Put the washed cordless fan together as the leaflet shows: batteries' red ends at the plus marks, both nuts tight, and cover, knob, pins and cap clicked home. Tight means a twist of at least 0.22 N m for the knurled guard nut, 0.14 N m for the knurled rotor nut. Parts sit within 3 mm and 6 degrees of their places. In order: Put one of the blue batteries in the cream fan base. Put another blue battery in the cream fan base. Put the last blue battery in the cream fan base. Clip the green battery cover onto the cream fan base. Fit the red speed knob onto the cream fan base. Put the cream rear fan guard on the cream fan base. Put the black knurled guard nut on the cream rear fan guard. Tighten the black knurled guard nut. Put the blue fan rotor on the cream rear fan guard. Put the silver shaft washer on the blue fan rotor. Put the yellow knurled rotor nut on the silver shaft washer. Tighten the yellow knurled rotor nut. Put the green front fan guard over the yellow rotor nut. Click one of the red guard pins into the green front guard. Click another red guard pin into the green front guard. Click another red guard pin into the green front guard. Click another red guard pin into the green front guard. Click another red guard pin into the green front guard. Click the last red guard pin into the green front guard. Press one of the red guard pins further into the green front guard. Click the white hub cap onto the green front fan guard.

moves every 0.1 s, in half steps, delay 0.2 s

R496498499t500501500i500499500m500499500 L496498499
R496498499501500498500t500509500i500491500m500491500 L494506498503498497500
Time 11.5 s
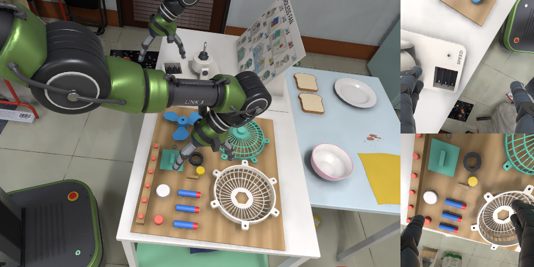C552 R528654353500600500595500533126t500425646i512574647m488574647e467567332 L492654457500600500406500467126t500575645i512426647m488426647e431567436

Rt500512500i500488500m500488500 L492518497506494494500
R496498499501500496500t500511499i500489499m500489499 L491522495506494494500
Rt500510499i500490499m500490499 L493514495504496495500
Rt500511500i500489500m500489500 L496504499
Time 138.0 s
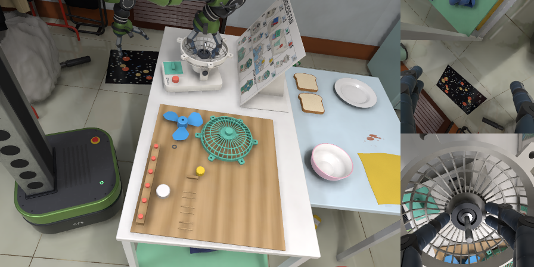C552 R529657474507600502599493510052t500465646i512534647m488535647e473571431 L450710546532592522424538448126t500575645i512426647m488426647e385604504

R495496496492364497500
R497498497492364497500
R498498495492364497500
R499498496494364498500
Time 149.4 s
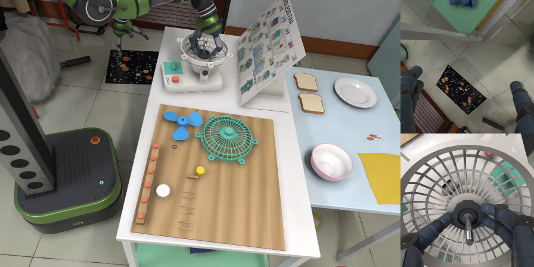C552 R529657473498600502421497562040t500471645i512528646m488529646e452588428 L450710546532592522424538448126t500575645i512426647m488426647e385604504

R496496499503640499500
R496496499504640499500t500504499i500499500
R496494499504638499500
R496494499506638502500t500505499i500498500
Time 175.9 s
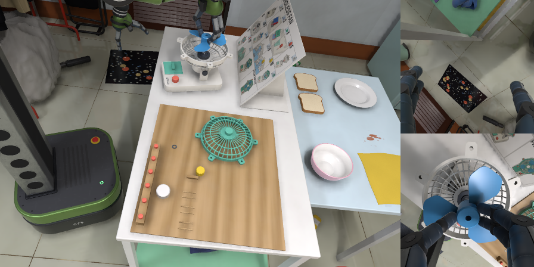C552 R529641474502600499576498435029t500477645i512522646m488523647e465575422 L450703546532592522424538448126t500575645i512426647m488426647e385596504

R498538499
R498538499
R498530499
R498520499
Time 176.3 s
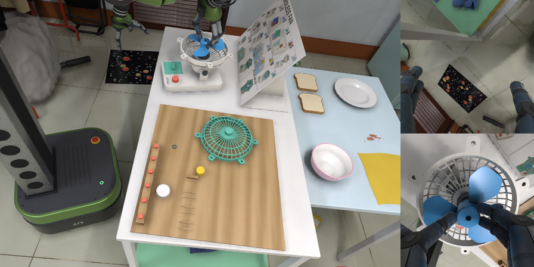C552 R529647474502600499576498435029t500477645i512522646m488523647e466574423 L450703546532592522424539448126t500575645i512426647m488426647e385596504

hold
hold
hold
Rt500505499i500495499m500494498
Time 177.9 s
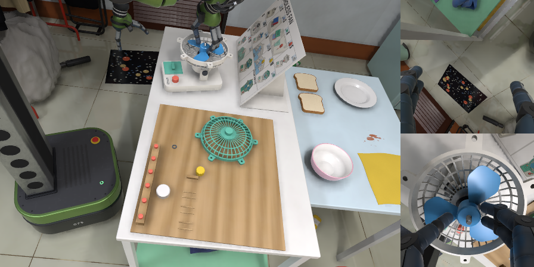C552 R529648474502600499576498435041t500470645i512528646m488528647e466574423 L450703546532592522424539448126t500575645i512426647m488426647e385596504

R499464497t500500501
hold
hold
hold
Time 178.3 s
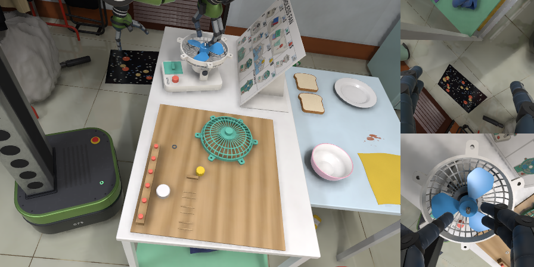C552 R529641474502600499576498435041t500470646i512528646m488529647e465575422 L450703546532592522424539448126t500575645i512426647m488426647e385596504

Ri500501500
Rt500493502i500507502m500507502
Rt500480504i500521504m500520504
Rt500465501i500531502m500535501
Rt500465498i500537498m500535498
Rm500524496
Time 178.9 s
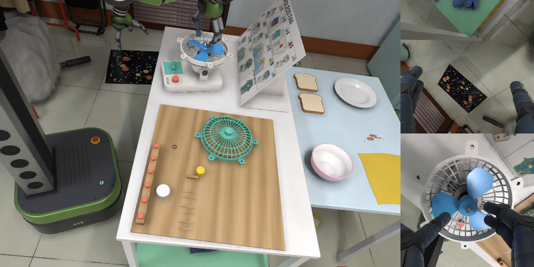C552 R529641474502600499576498435068t500457649i512542650m488542650e465575422 L450703546532592522424539448126t500575645i512426647m488426647e385596504

Rt500487497m500513497
hold
Ri500502499
R497496497t500504500i500497500m500496500
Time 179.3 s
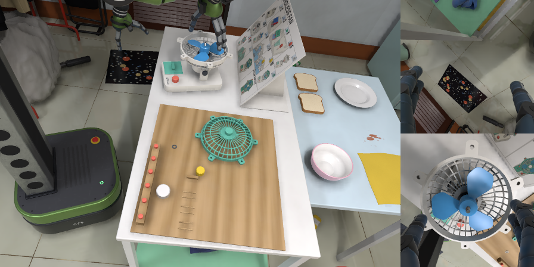C552 R529641474502600499576498435126t500427646i512573647m488572647e465575422 L450703546532592522424539448126t500575645i512426647m488426647e385596504

R495486490503498497500t500512500i500489500m500488500
R493476478505494493500i500489500
R489472464508490488500t500510499i500490499m500490499
R487474453511486481500t500511499i500490499m500490499
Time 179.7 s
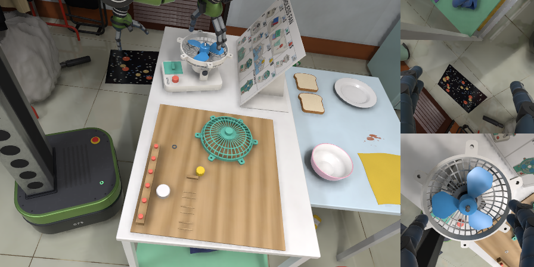C552 R528640473503600500576498435111t500435646i512564647m488563647e463577421 L450703546532592522424538448126t500575645i512426647m488426647e385596504

R485482446516484474500t500511500i500489500m500489500
R484486443518486468500t500512500i500488500m500488500
R483492445517486464500t500512497i500488498m500488497
R483494445515486463500t500512493i500488494m500488493
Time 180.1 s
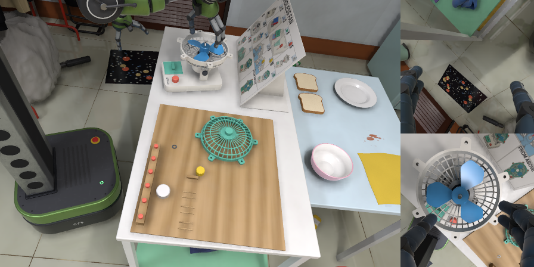C552 R527636465517598509581492442085t500448646i512551647m488551647e453585413 L450703546532592522424539448126t500575645i512426647m488426647e385596504

R483498441511482462500t500513486i500487487m500487486
R483500435507480462500t500512487i500488486m500488487
R480504423500476464500t500511491i500490490m500489491
R478506416494474468500t500511497i500490496m500490497
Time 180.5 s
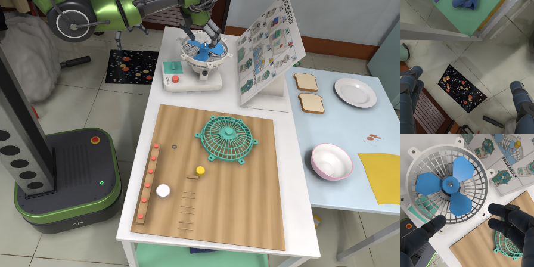C552 R524636455537591519583477449051t500465633i512533635m488533634e439593404 L450703546532592522424539448126t500575645i512426647m488426647e385596504

R478510412487472470500t500509499i500494499m500494499
R478514412482472473500i500495500m500495500
R477516414477470475500t500504500i500495500m500495500
R479520414474470478500t500504498i500497499m500497499
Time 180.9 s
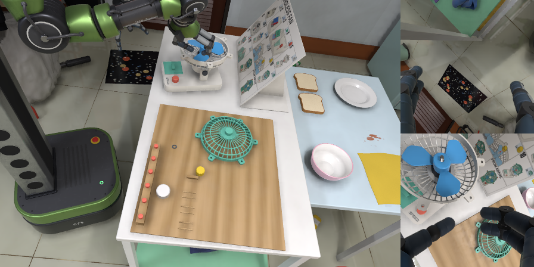C552 R521637441550584521584459464031t500477630i512524631m488524631e426596398 L450703546532592522424539448126t500575645i512426647m488426647e385596504

R480522417472472482500t500501500i500497500m500498500
R480524417469472485500t500504498i500497499m500497499
R482526419468472489500t500500501i500499500m500499500
R482530419467472493500
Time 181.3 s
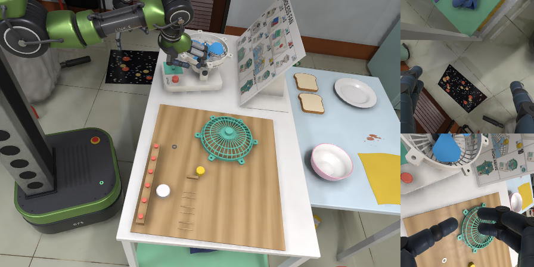C552 R518641426556581518583446486024t500480629i512520630m488520630e418597395 L450703546532592522424539448126t500575645i512426647m488426647e385596504

R481532421466472494500t500498501
R481536421465472498500
R482538424466472501500
R484542424466472505500
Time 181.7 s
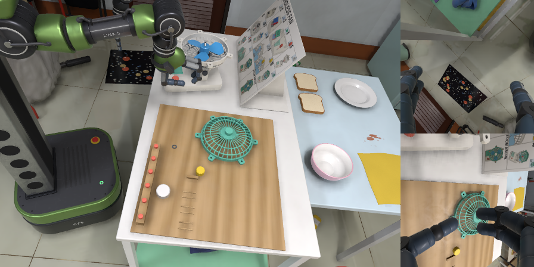C552 R515646413557582512581442512024t500479630i512520630m488520630e413597394 L450703546532592522424539448126t500575645i512426647m488426647e385596504

R483546426467472510500
R485548429468474514500
R485552433472474520500
R488552438476476526500
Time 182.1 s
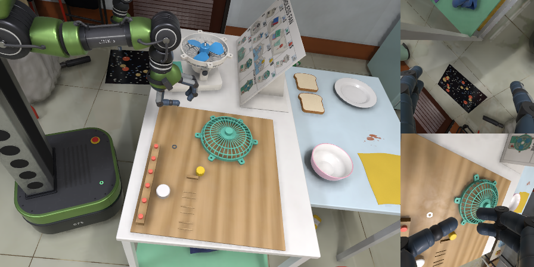C552 R512654400551586505579451536024t500479630i512520630m488520630e412597394 L450703546532592522424539448126t500575645i512426647m488426647e385596504

R492548451482478532500
R495542460487482536500
R497542467491484539500
R496546469492484540500
